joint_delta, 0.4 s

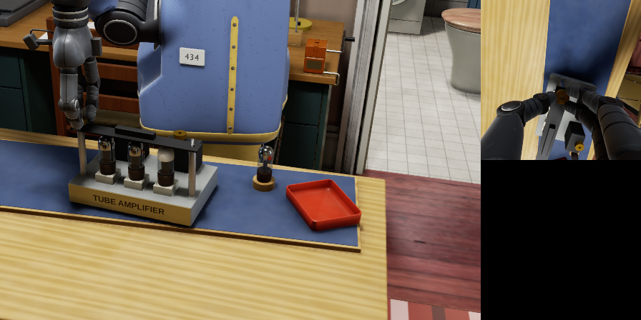R joints 153 36 -134 119 -67 41 -14, 620 -237 191, 0 1 -100, -100 7 0, 13, tips 0 -19 176, 15 18 178, -15 16 177. Torso joints 452. Camera 1725 33 725, -87 3 -49, 1 100 5

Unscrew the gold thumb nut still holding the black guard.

R521484466503535510055487t500514495i500489496m500493497
